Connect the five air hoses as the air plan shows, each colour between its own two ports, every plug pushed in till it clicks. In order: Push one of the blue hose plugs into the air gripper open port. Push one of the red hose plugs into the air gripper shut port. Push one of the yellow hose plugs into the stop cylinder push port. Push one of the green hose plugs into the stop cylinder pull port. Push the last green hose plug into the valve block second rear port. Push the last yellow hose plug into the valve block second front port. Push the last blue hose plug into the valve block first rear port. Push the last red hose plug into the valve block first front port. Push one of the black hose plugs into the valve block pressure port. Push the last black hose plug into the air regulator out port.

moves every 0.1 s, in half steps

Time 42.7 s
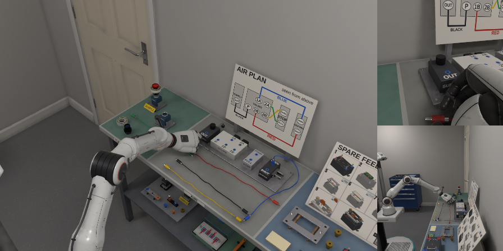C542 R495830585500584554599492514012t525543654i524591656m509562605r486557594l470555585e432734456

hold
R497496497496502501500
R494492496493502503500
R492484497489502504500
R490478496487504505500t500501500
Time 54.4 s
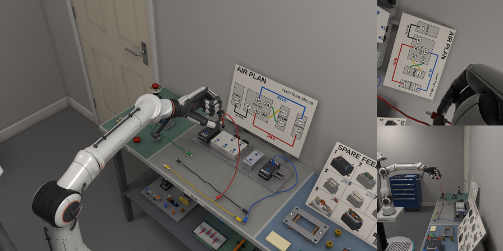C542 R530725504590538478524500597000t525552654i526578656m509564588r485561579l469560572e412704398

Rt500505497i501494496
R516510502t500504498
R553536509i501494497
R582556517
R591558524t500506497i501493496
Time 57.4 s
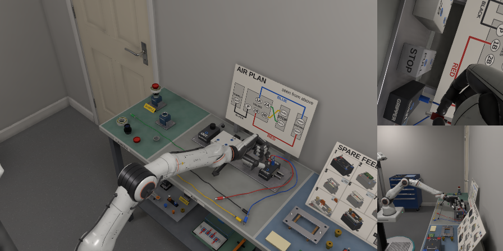C542 R587805528590538478524500597000t525551654i526578656m509564588r485561579l469560572e456735442

hold
Rt500505499i501495498
hold
R499506498
R500520500
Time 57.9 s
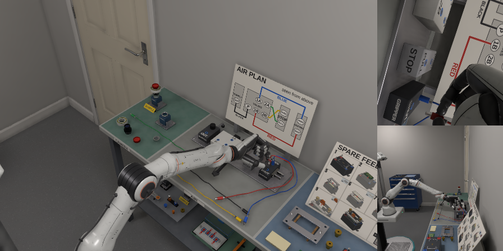C542 R587805528590538478524500597000t525551655i526578657m509564588r485561579l469560572e456735442

R501526502
R500522500
R497514499
R497510499
R499508498
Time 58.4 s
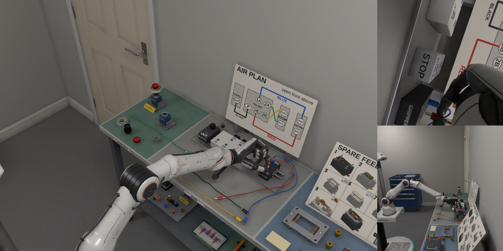C542 R587811529590538478524500597000t525551655i526578657m509564588r485561579l469560572e457737444

R499506498
R499504498
R499504498
R499504496
hold
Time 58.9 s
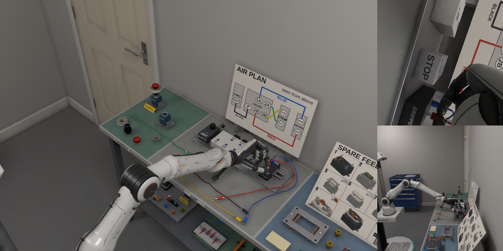C542 R587813529590538478524500597000t525551655i526578657m509564588r485561579l469560572e458738444

R497500497
R497502497
R497504499
R499506498t501505498i501494497
R499506498t501506497i501493496m500500501
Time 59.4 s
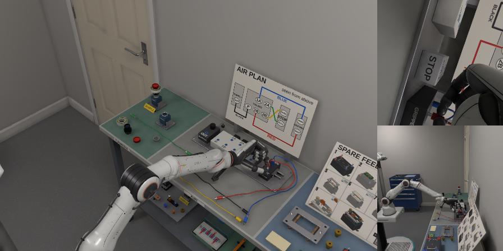C542 R586813529590538478524500597000t524551655i526578657m509564588r485561579l469560572e458738444

R499506498t501508496i501492495
R499506498t502509496i502490495
Rt502510495i502489494
Rt502511495i502488494
hold
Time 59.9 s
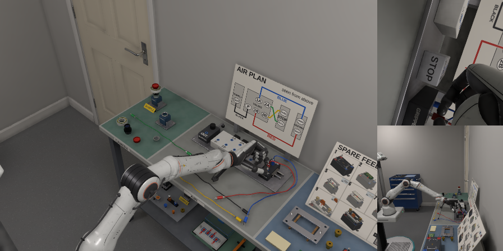C542 R586814529590538478524500597000t524551655i526578657m509564589r485561579l469560572e458738444

hold
R499500498t501506498i501494497
R499498498t500500499i500500499l500500501
R499496498t500499500i500501500l500500501
Rt500498500i500502500l501500500
Rt500497500i500503500l501500499
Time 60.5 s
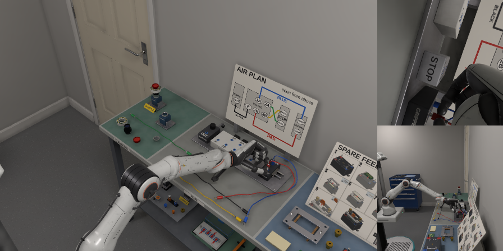C542 R586814529590538478524500597000t524550654i526579657m509564589r485561579l468560572e458738444

R501496497t500497500i499503500
R505484496t500496500i499506500m500498506r501497504l501497503
R509474494t501505500i500497500m499498516r501496515l502496513
R507478495t501507500
hold
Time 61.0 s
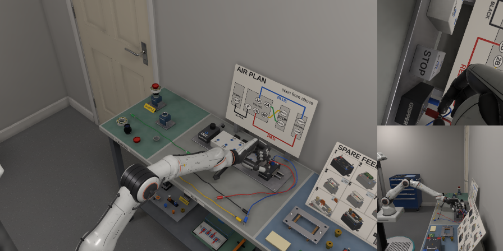C542 R588810528590538478524500597000t524552655i526581657m509562603r486557592l470555583e458737443

Rt500504500i501495500l500500502
R499498498t501501499i501496498r500500499
Rt501507495i502491494m500500497r500500496l500501497
Rt502513492i503486490m500500495l501500496
Rt502516492i503484491r500500496l501501496
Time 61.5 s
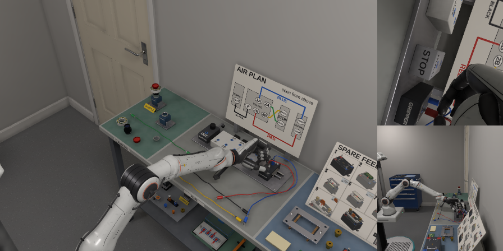C542 R588810528590538478524500597000t525554653i527578655m509562602r486557591l470556582e458737443

Rt502517492i503483491m500500496r500500496l501501496
R499504496m500500496r500500496
R498510494t502517491i502483490m500500496r500501496l500501497
R498514494t502516492i503484492m500500496r499501496l500501497
R500520494t503517491i504483490m500500496r499501496l500501497
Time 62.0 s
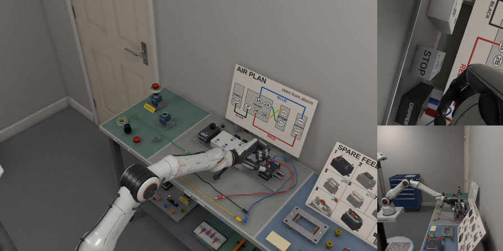C542 R588811528590538478524500597000t525555654i528578656m509562595r486558584l470558576e458737443

R499524492i502482490m500500496r500501496l500501497
R498528490t503517491m500501496r500501497l500501497
R499526492r500502498
Rm500502498
R500514494r499502499
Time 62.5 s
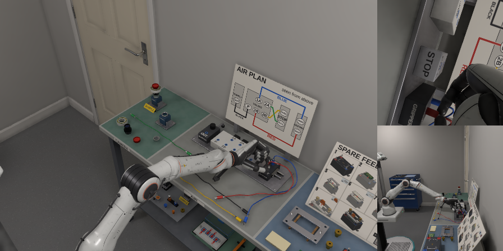C542 R588812528590538478524499597000t524555654i526578656m509564590r486560580l469559573e458738444

R500506496
R501496497
R502490499
R501488497
Rt502516492i503484492r500501499
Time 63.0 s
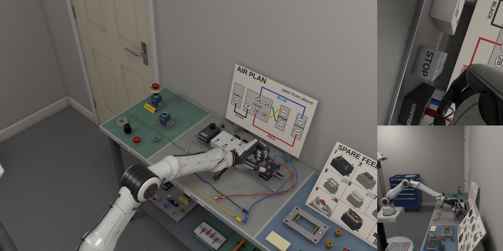C542 R588812528590538478524500597000t525555654i526577656m509564589r485561580l469559572e458738443

Rt501512494i502488494m500500499r500501498l500501499
Rt501509496i501491496
Rt501511495i501489494r500501499
Rt501513494i503487494
Rm500500501r500500501l501499501
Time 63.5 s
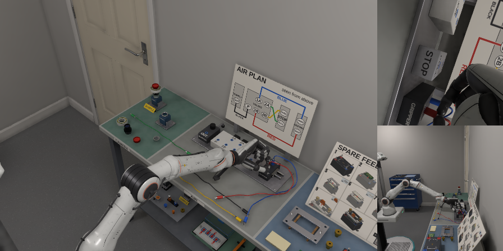C542 R588811528590538478524500597000t526555655i527577656m509564588r486562578l468560571e458737443

R499494498t500507496i501494496m500499505r500498503l501498503
Rt499496500i498504498m500497510r500497508l502496506
Rt498489502i497511500m500496512r500495510l501497508
Rt499488502i498513501m500499511r500498510
Rt500492500i498509501m500500504
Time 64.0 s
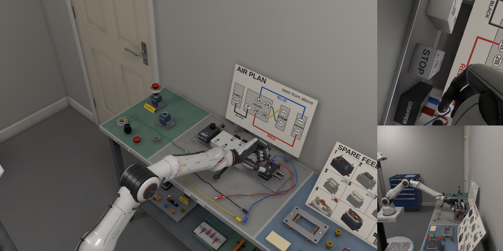C542 R588810528590538478524500597007t524545656i526587657m509560602r486556590l469556580e458737443

Rt500498499i499502500m500501504r500500503l500500502
Rm500501502r500500502l500500502
R496498500l501500502
R486492501l501500502
R472484505l501500502
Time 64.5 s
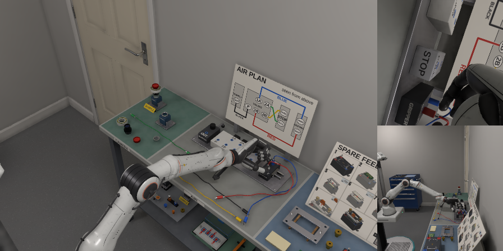C542 R587810528590538478524500597011t524543655i525590657m509562605r486557594l470556583e457737443

R464476506
R464470506
R464462506500500500500
R464458506
R472464505
